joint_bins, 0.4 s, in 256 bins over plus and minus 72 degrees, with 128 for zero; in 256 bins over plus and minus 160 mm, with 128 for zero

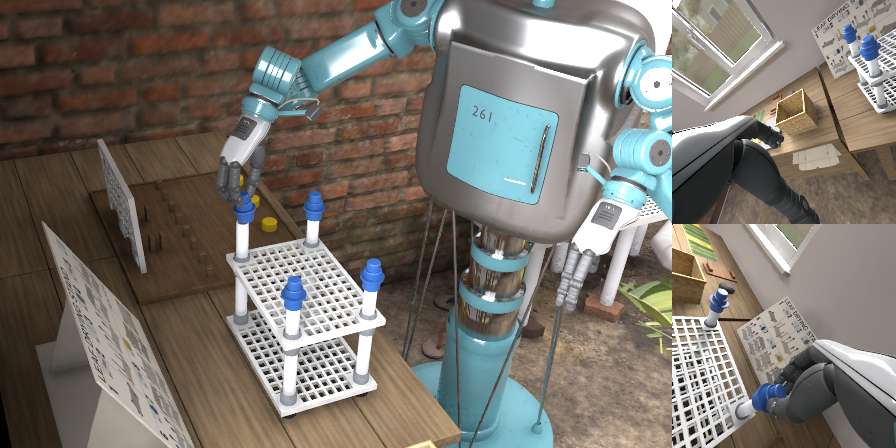R joints 45 42 -25 109 39 -91 32, 531 -288 308, -1 1 -100, 100 -1 -1, 16, tips 15 29 124, 21 61 125, 4 59 125. L joints 20 43 -6 144 38 -107 38, 387 272 310, 0 0 -100, -100 0 0, 96, tips 15 12 123, 21 -106 124, 4 -106 125. Torso joints 357. Base. Camera 1481 523 1037, -71 -46 -53, -58 81 7

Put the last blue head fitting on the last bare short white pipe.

126 129 123 134 116 129 130 2 128 128 128 128 128 128 128 128 128 128 128 128 128 128 128 128 255 128 128 128 128 128 128 128 128 128 128 128 128 128
